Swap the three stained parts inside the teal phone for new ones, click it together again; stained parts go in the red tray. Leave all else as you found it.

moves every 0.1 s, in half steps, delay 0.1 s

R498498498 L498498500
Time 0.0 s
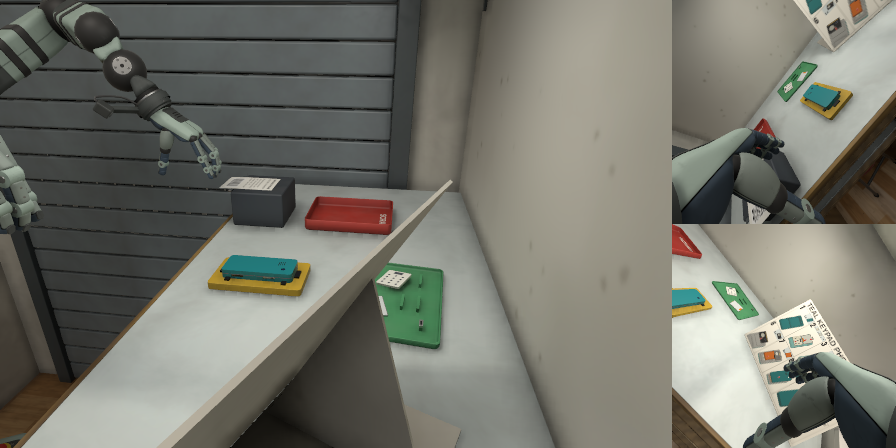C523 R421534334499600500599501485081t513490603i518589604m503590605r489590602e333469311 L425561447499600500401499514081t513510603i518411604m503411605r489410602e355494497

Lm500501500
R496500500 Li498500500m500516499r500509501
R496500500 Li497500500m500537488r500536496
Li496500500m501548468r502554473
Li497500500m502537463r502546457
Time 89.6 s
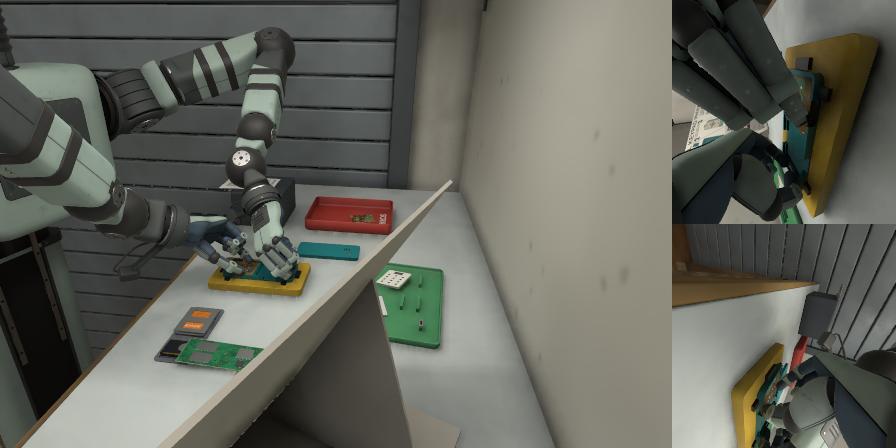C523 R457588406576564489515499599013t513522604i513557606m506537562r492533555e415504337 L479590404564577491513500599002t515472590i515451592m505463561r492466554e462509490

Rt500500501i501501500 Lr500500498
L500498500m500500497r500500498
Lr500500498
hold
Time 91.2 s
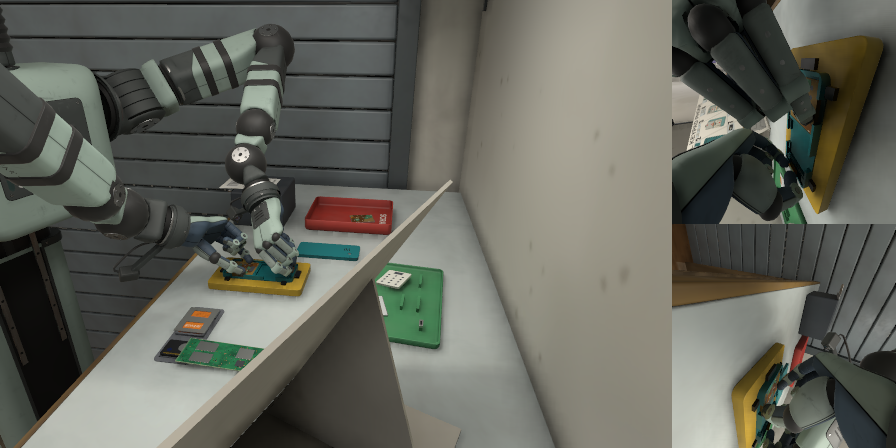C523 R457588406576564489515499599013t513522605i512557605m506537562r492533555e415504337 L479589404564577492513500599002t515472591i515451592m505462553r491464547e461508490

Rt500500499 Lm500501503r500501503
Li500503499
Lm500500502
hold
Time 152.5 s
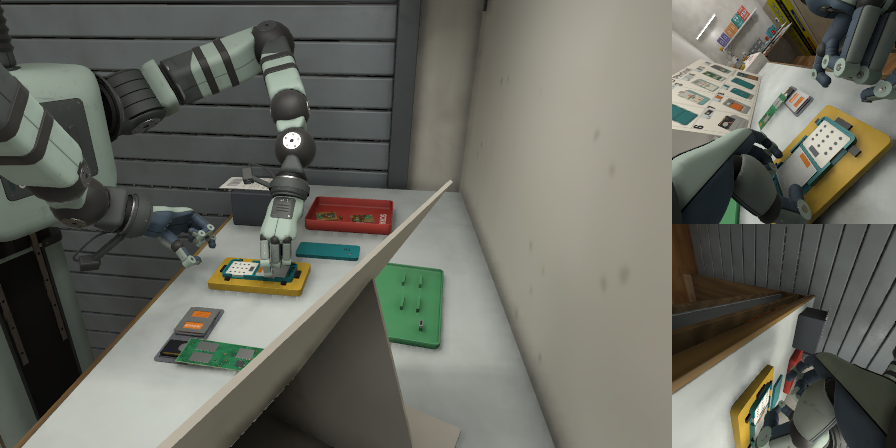C523 R444584406576565489514501599028t513511590i513567592m505537562r492534555e413499337 L470589405494600500510501599025t514487590i513435592m505463562r492466555e461506489

hold
L498500498t499499500i500502500
L498502498500502496500t500496500i501505500
L496504498501504492500
L496504498501502492500i501505500
L496502500501502494500t500498500i500505500
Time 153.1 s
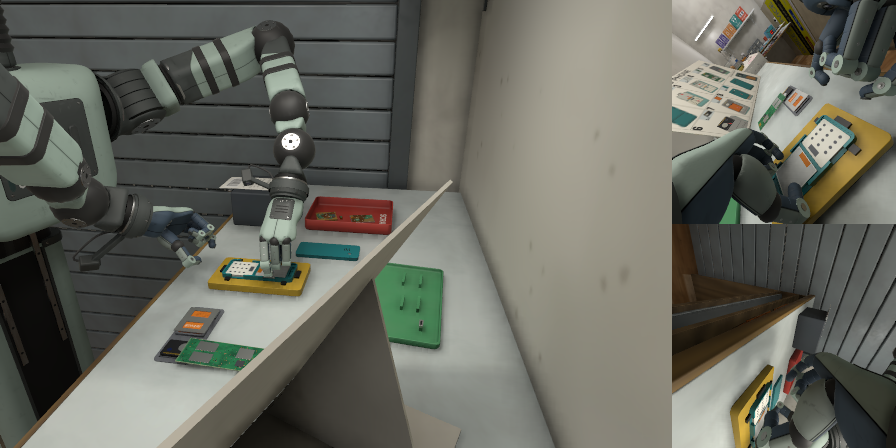C523 R444584406576565489514501599028t513511590i513567592m505537562r492534555e413499337 L470590405497600500512501599021t513484590i514438592m505463562r492466555e461506488

L498500500500502496500t500498500i500504500
Lt500498500
Lt501497500
L498500498t501496500
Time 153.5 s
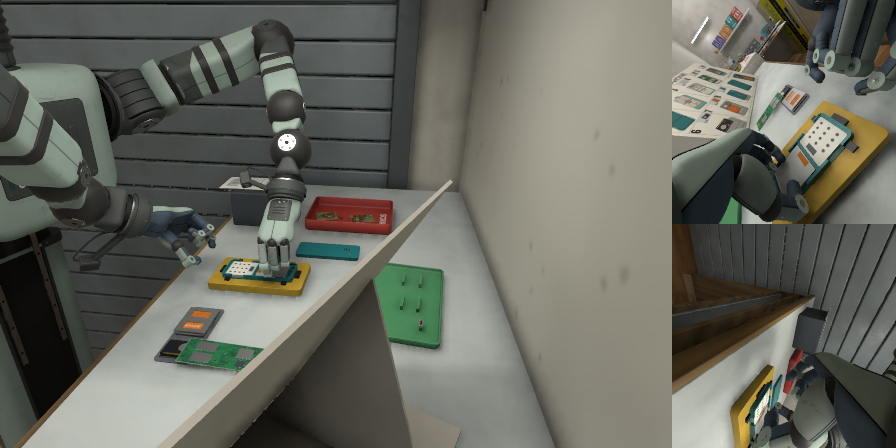C523 R444584406576565489514501599028t513511590i513567592m505537562r492534555e413499337 L470590405500600500513500599016t514481591i514443592m505463562r492466555e461506488

L498504498t501497499i501504499
L498508498t500500499i500501500
L498512500t500500499i500502500
L496512500t500500501i500498501
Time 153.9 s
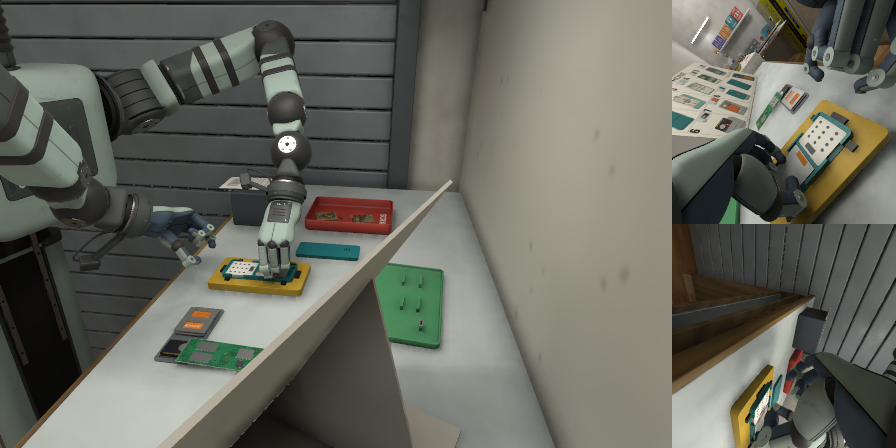C523 R444584406576565489514501599028t513511590i513567592m505537562r492534555e413499337 L470591405500600500513500599011t514478590i515445591m505463562r492466555e462506488

L498514502t500499501
L498518502
Lt500500502i499497502
Lt500502502i499494502
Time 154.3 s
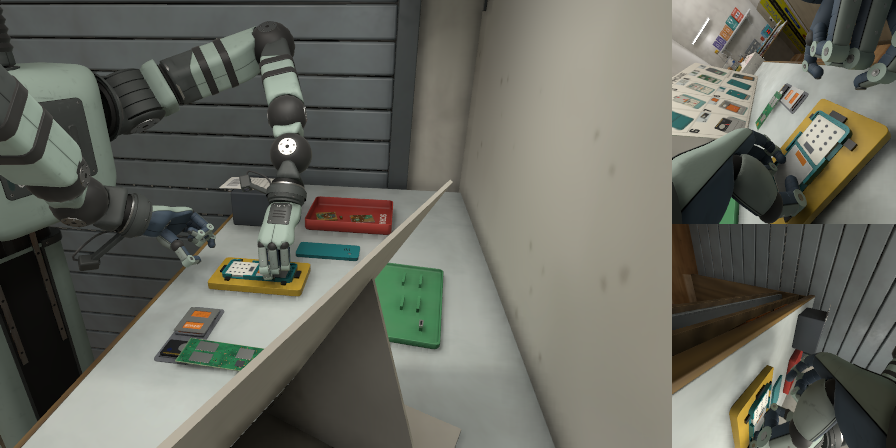C523 R443584407576564489514501599028t513511590i513567592m505537562r492534555e413499337 L470591405500600499513501599011t514477589i515445590m505463562r492466555e462507488

L498506500t499505502i498492502
L498496500t499506503i498491503
L498490502500498504500t499507502i498491502
L498486502501496508500t500505502
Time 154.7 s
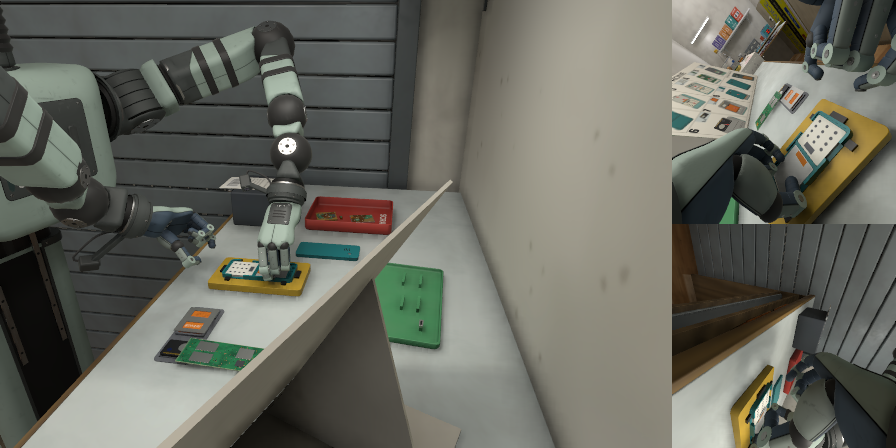C523 R444584406575565489515500599028t513511590i513567592m505537562r492534555e413499337 L470591405500600500513500599015t514479590i514441591m505463562r492466555e462506487

L498486500499496508500t500501500i500501500
L498490500499498506500t501499499i501504499
Lt500498499
hold
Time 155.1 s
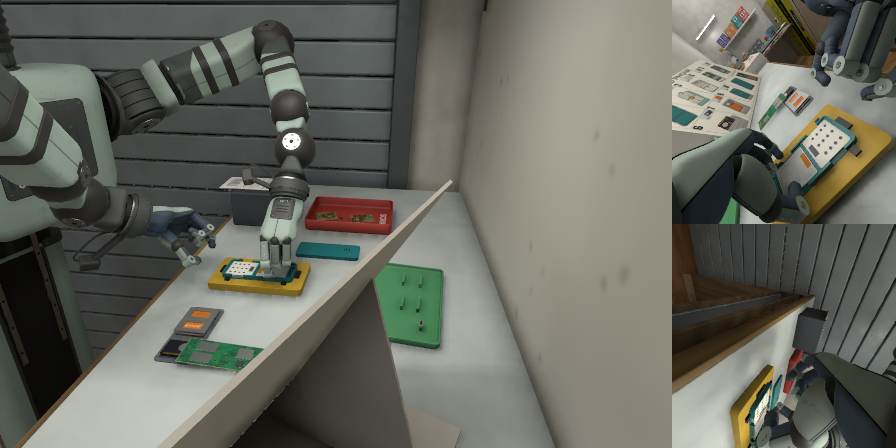C523 R443584406576565489514501599028t513511590i513567592m505537562r492534555e413499337 L470589405494600499511501599021t514483591i513437592m505463562r492466555e461506489

L496498498i500501500
hold
hold
hold
hold
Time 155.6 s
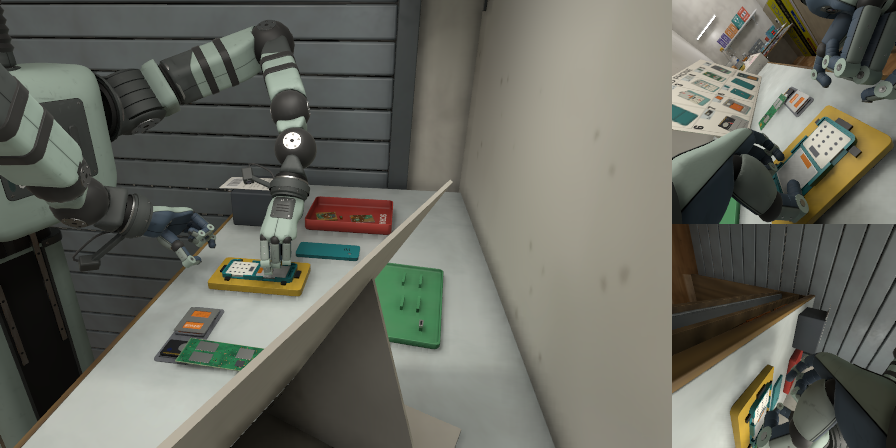C523 R444584406576565489514501599028t513511590i513567592m505537562r492534555e413499337 L470589405494600499510501599018t514482591i514439592m505463562r492466555e461506489

L500484498
L506472495500500498500
L528478481499502492500
L554492464498504484500t500499500i500502500
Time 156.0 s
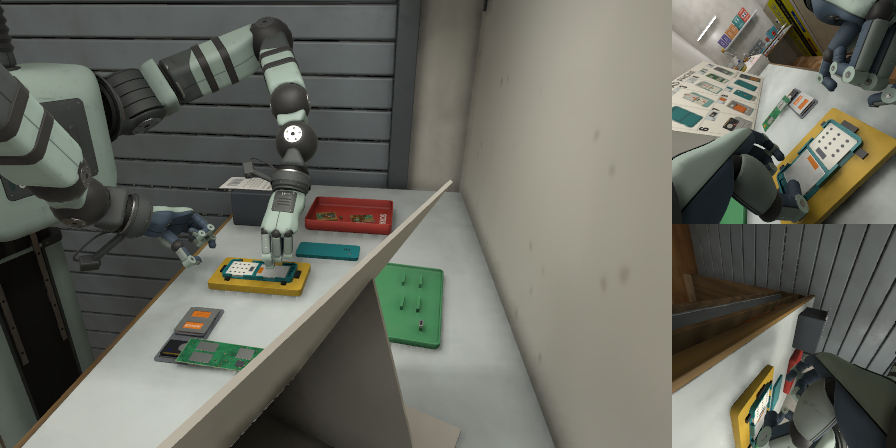C523 R444584406576565489514501599028t513511590i513567592m505537562r492534555e413499337 L471586404495600499511502599018t514482591i514439592m505463562r492466555e461505489

L575498452498506480500t500497500
L587500446497506476500t501494498i501507498r500500499
L589500446495506476500t501500500i500501500r500500501e519514438
L589498446495506474500t500499500i500501500r500500501e517518438
